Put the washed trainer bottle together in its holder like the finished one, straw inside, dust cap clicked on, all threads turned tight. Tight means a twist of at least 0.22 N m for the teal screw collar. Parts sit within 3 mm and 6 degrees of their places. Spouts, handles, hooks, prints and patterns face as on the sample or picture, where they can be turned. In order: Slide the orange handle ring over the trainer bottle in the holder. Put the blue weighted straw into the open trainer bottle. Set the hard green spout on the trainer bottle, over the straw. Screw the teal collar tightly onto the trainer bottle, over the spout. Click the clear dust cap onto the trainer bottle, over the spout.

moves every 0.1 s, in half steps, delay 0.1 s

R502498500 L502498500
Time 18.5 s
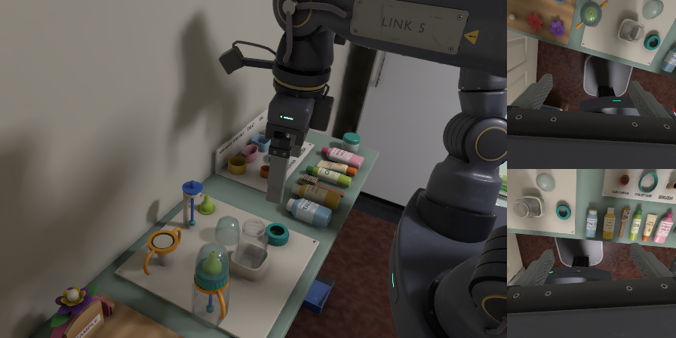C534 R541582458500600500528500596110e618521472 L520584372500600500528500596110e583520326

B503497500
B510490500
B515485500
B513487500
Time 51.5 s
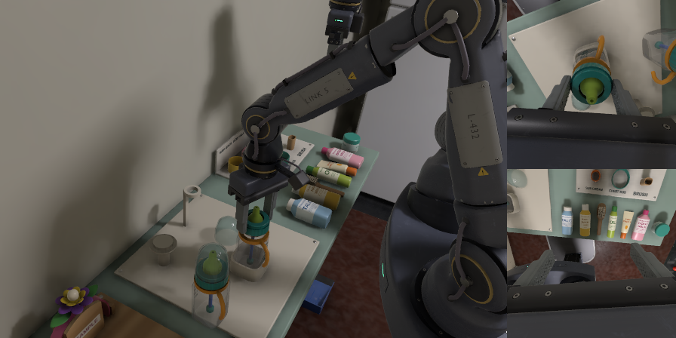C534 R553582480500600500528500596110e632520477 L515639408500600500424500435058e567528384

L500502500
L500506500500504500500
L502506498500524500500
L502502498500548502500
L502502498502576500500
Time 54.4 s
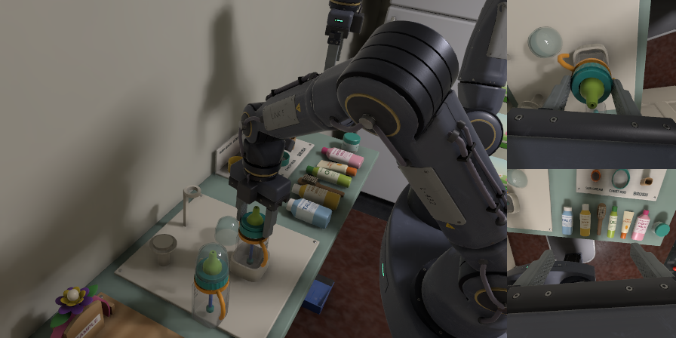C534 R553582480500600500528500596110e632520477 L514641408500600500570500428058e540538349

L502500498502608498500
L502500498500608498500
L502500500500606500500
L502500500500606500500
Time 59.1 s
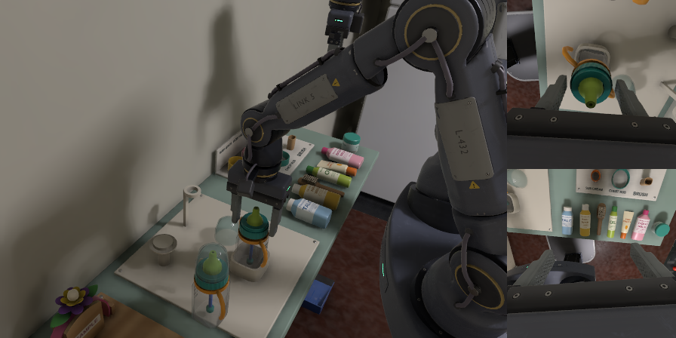C534 R553582480500600500528500596110e632520477 L514641408500600500405500531070e560527374

L500498498500392500500
L502498498500404500500
L502498500500422500480
L502500498500450500500
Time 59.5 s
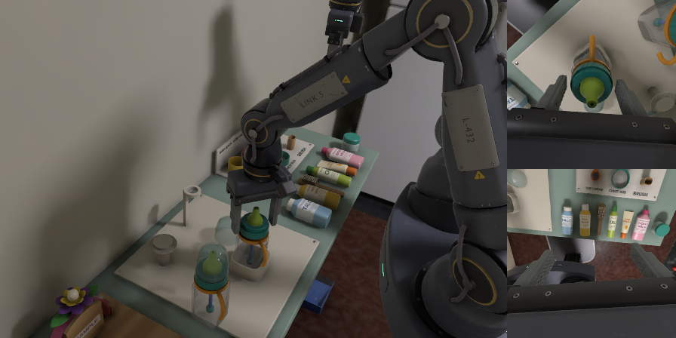C534 R553582480500600500528500596110e632520477 L514641408500600500411500454070e565528382

L502500498498480500500
hold
hold
hold
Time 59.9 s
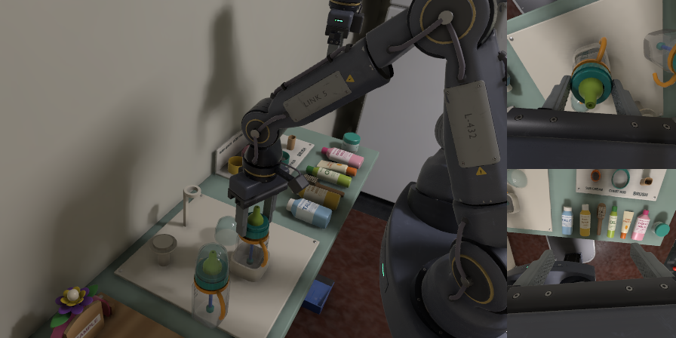C534 R553582480500600500528500596110e632520477 L515641408500600499424500435058e566528385

hold
L502498498500500500490
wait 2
L502498498500532500500
L502500498500564500500
L500500498502588500500
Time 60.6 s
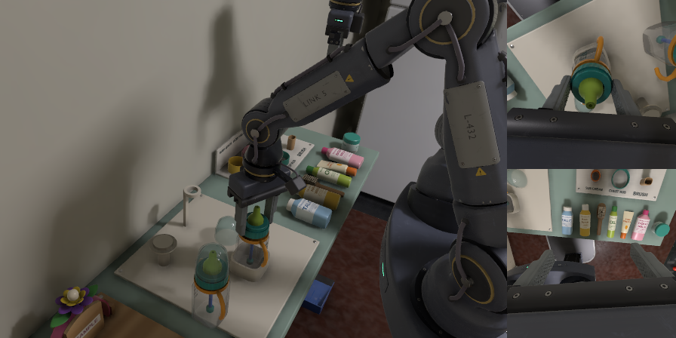C534 R553582480500600500528500596110e632520477 L515641408500600499415500447057e566528384

L500500498502602500500
L500500498500610500500
L502500498500610500500
L502500498502610500500
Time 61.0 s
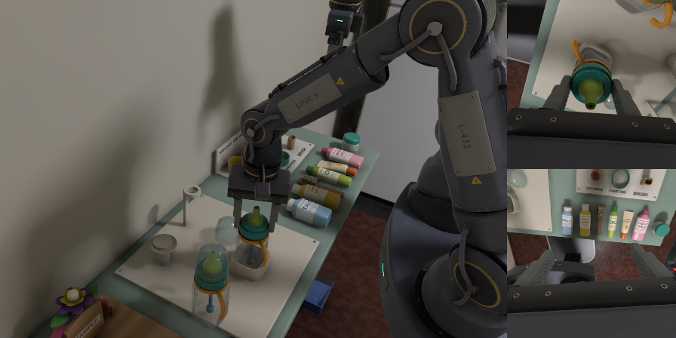C534 R553582480500600500528500596110e632520477 L515641408500600499402501519057e561528377

L502500498502612500500
L502498500500610500500
L500498500500610500500
L500500500502612500500
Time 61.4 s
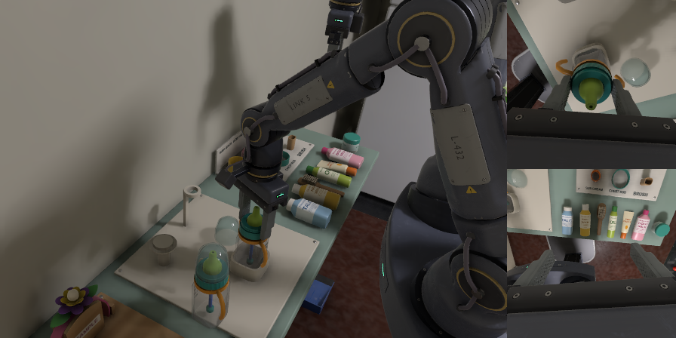C534 R553582480500600500528500596110e632520477 L515641408500600499446501584057e556528370

L502500498502612500500
L502500500502608500500
L502498500502608500500
L502498500502610500500e474514465
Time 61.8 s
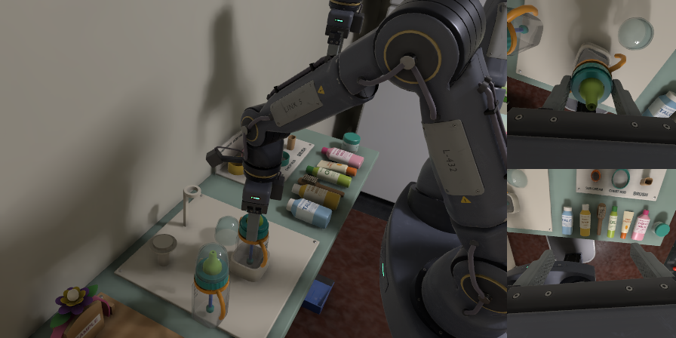C534 R553582480500600500528500596110e632520477 L514641408500600499524501597057e552530364

L502500500502612500500
L502500500502612500500
L502500500502608500500
L502500500500612500500
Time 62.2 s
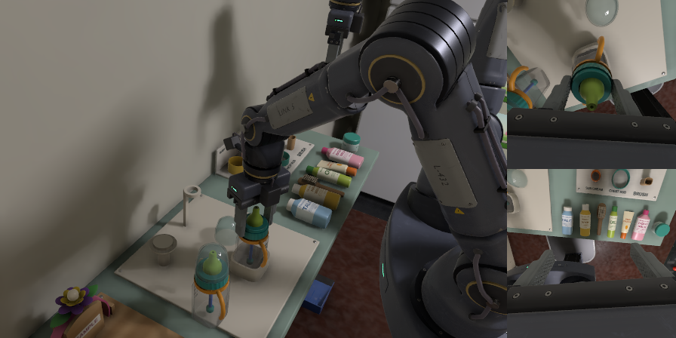C534 R553582480500600500528500596110e632520477 L514641408500600500587500550057e547532357

L502500500500612498500
L502500500500610498500
L502500500502612498500
L502500500502612500500
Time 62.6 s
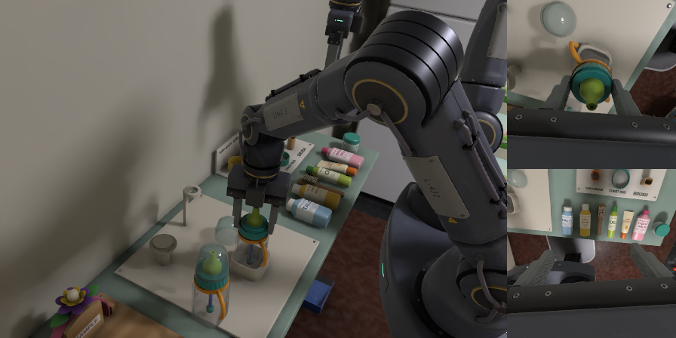C534 R553582480500600500528500596110e632520477 L514642408500600500596500471057e543535352

L502500500500612500500
L502500500500612500500
L502500498500610500500
L502500498500610500500
